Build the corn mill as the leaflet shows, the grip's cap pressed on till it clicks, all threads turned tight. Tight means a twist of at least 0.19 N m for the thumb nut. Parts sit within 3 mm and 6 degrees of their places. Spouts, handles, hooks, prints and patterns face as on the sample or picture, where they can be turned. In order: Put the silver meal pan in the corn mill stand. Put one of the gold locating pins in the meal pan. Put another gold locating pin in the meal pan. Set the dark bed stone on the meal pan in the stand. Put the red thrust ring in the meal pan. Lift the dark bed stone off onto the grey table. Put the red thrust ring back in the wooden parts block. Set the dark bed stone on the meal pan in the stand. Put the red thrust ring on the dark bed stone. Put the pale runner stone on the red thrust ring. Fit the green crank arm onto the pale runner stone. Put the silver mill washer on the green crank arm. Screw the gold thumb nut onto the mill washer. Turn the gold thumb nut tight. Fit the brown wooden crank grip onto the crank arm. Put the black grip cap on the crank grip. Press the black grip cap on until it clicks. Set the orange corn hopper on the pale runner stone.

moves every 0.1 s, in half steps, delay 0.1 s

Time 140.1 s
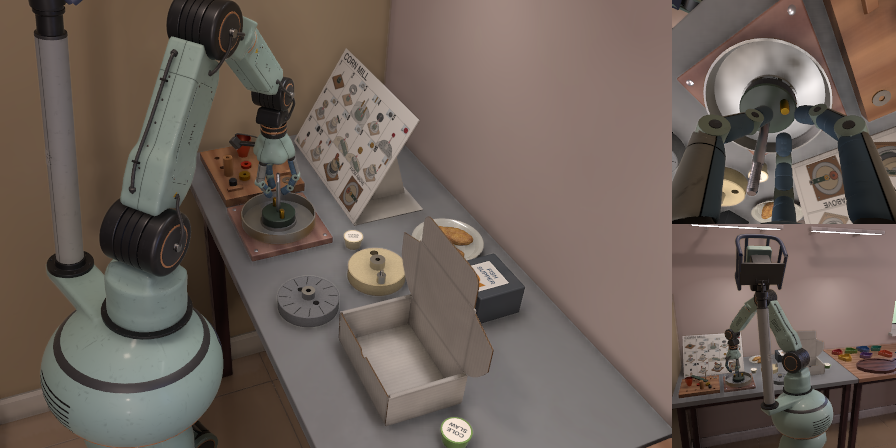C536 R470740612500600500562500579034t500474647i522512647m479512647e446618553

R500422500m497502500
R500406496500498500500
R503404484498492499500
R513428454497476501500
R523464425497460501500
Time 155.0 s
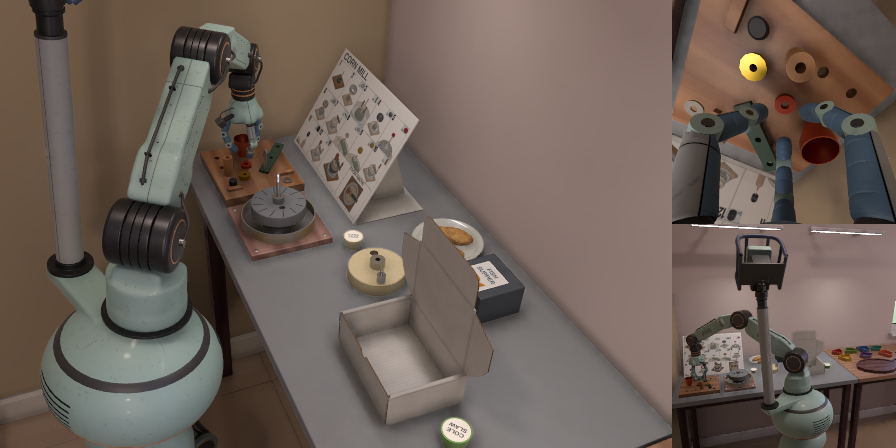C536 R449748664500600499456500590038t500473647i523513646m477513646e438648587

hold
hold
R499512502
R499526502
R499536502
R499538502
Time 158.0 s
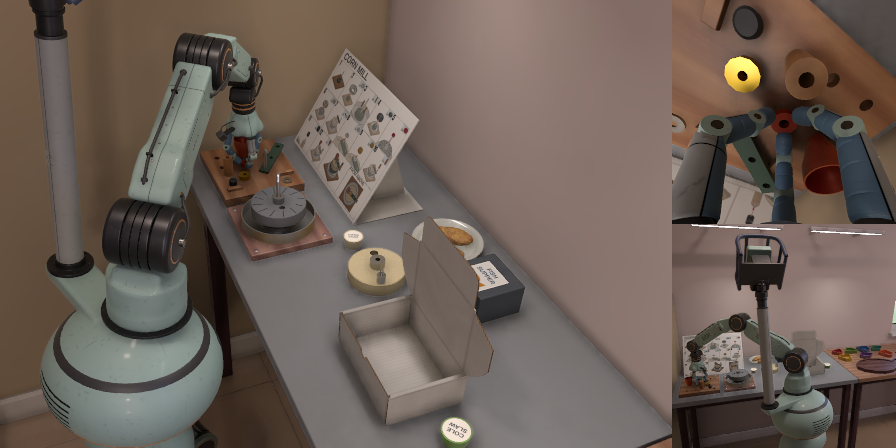C536 R448754664500600499456500590021t500482646i516509646m484510646e438649588

R512416472
R521422446
R530432426
R536448415
R539456410
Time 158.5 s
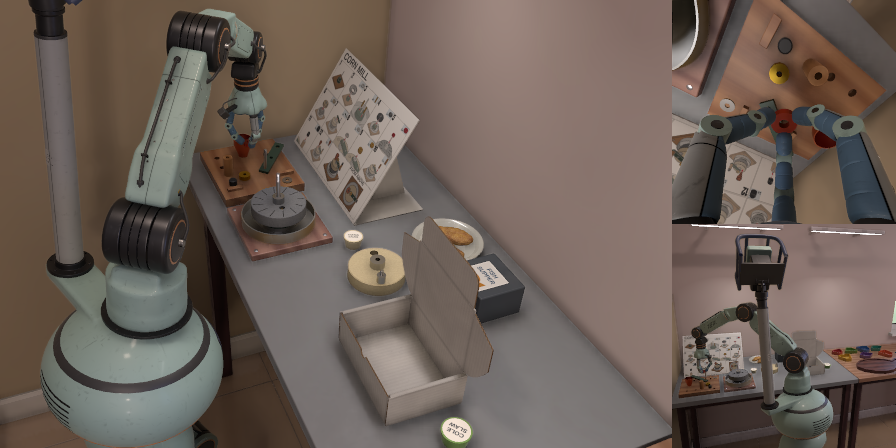C536 R454733652500600500456500590021t500482646i516509646m484510646e440631572

R538462407i489496495
R538462405
R538462407
R539462408i493495496
R539464410498500499500t500502500i498497499m503498499
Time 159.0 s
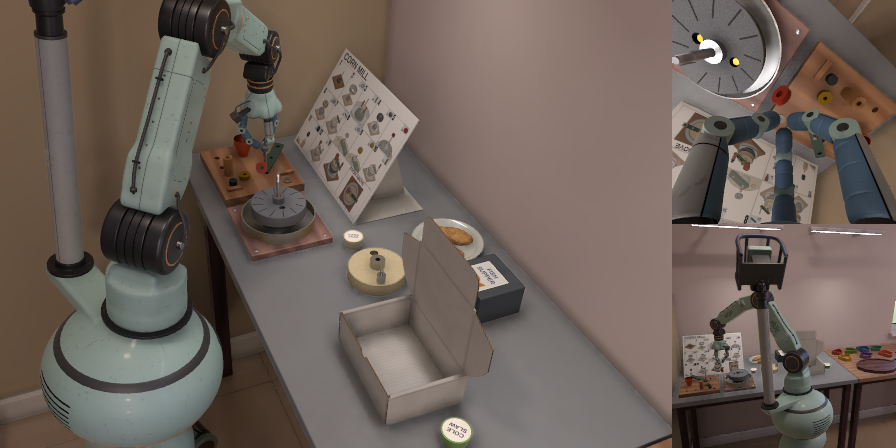C536 R463723629499600500456499590005t500488643i507506642m491505642e442618556

R536466415t500497504i505501505m496502505
R532470425t500497504i504502505m496503505
R523478447t500500503i502501504m499502504
R513486469t500504501i498499501m503499501
R505496489t500505500i496498500m504498500
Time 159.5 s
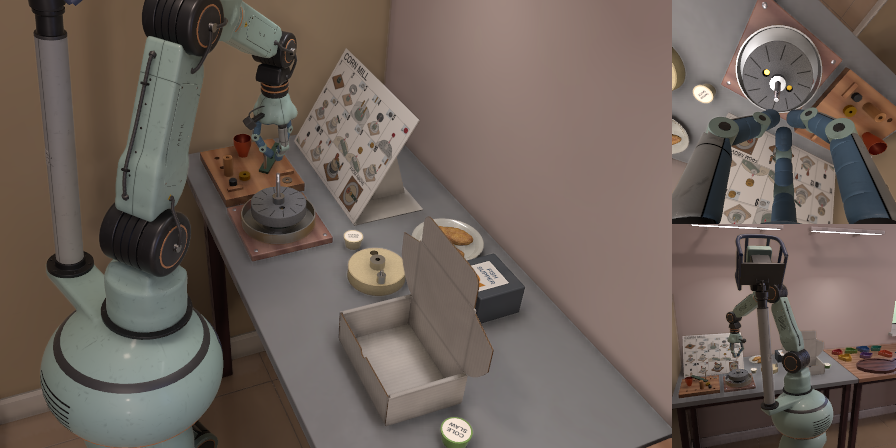C536 R472715608499600500456499590010t500487647i511506646m489506647e440610538

Rt500506500i495497500m505497500
R500500500t500505500i495498500m505497500
Rt500502499i497499499m503498499
R500500500t500504498i495497497m505497497
Rt500498499i500500498m500500498
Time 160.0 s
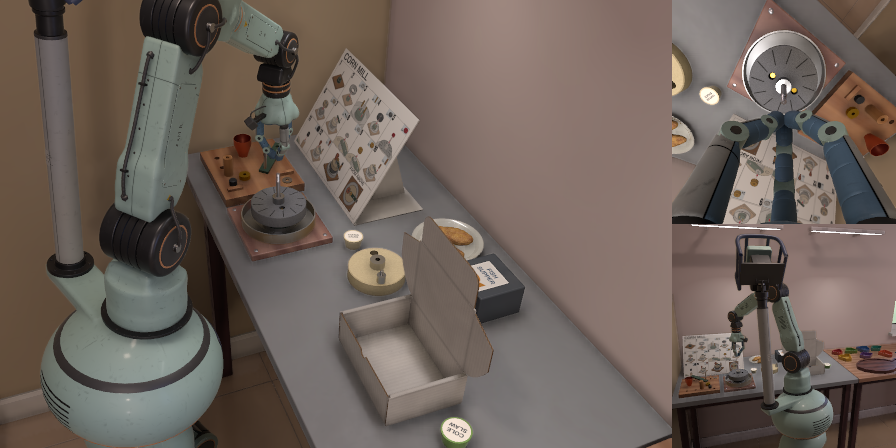C536 R472714606500600500456500590000t500492647i507504647m493504647e440609537

Rt500488499i510506499m490506499
Rt500483500i516510500m483509500
Rt500483500i516509500m484509500
hold
hold
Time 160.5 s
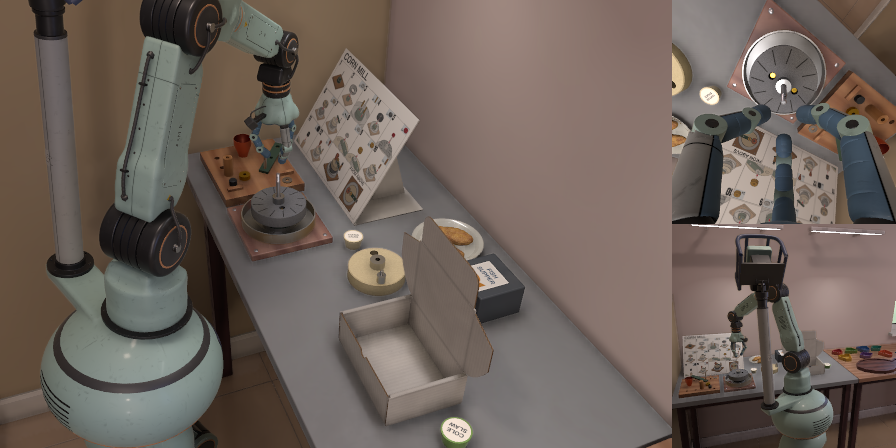C536 R473714606500600500456500590034t500474647i521512646m479512647e440610537

hold
R500502500
R500514500
R501530498
R503552499
R502574501
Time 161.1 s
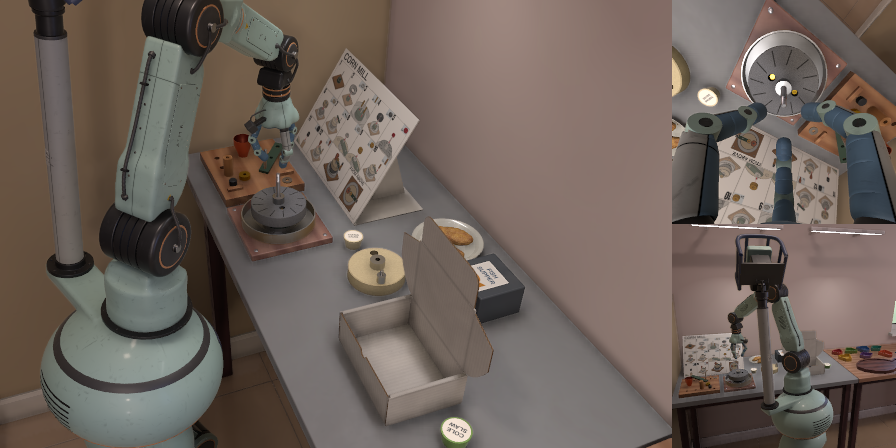C536 R473717606500600500456500590040t500472647i524514646m476514646e441610539

R499584502
R500584500
R500568500
R500552500
R500534500
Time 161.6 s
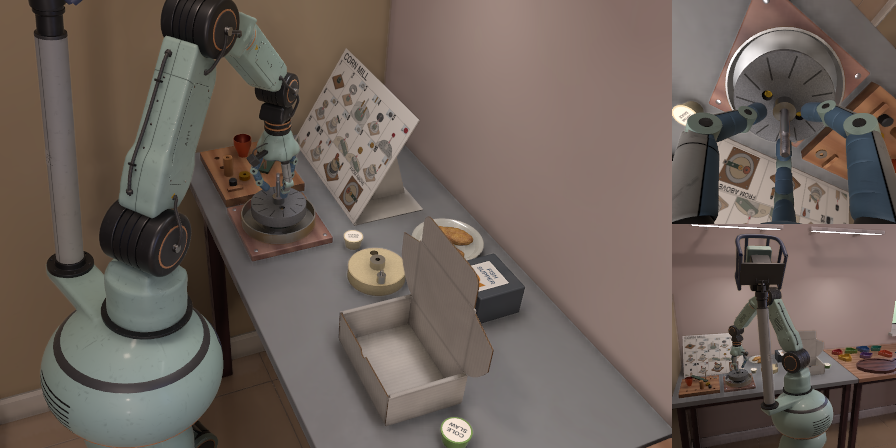C536 R473738606499600499456500590040t500472647i524514646m476514646e446616549

R500524500
R500512500
hold
hold
Rt500505500i496498500m504498500
hold
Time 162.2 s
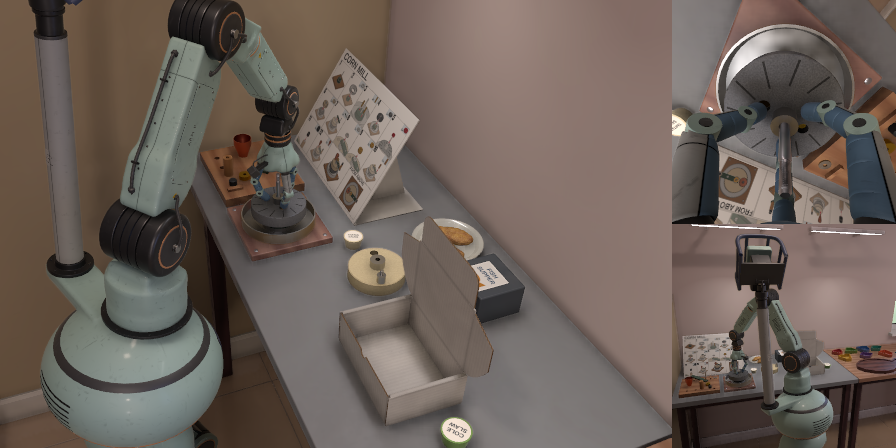C536 R473744606500600500456500590040t500472647i524514646m476514646e448618552

Rt500505500m504498500
Rt500505500i496498500m504498500
Rt500505500i496498500m504498500
Rt500505500i496498500m504498500
Rt500500499i496498500m504498500
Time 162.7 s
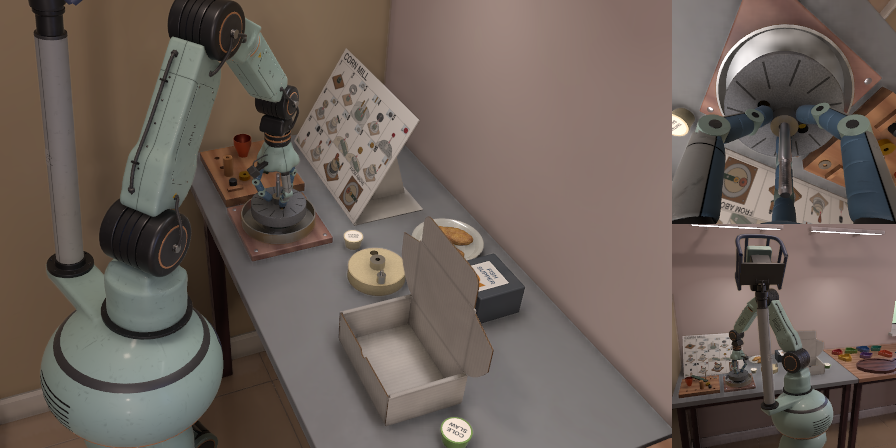C536 R473744606500600500456500590027t500479647i519511646m481511647e447618552

Rt500499499i501500500m504497500
Rt500507497i494496497m506496497
Rt500520491i479488487m520488487
Rt500525488i472484482m526485481
Rt500523488
Ri473484482
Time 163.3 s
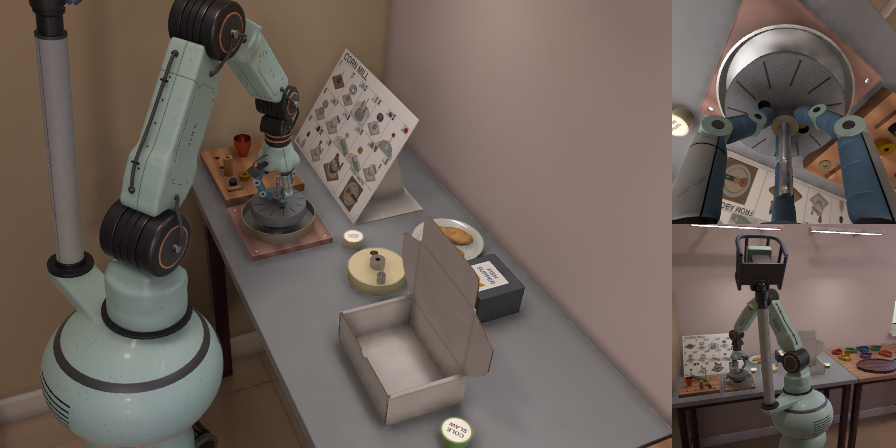C536 R473744606500600500456500590020t500482646i517510646m485509646e448618552

Rt500524486i470482478m528484479
Rt500525486m529484478
Rt500525485i469481477m530483477
Rt500526485i469481476
Ri468481475m531483476
Rt500527484m531483475
R498494499t500527483i467480473m532482474
R498484499t500528483i466479473
R500472500t500529482i465479471m534481472
R500464500m534482472
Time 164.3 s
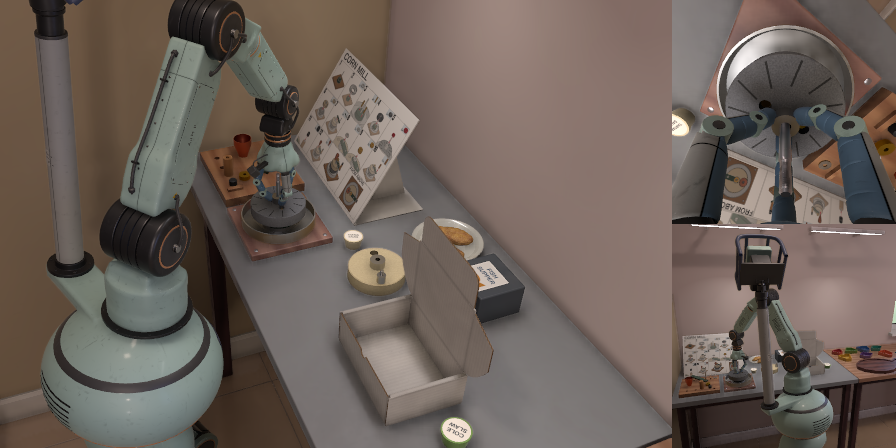C536 R473743606500600499456500590020t500483646i516510646m485508646e447618551

R500456500
R500442500
R499434502
R498436499
R498436499
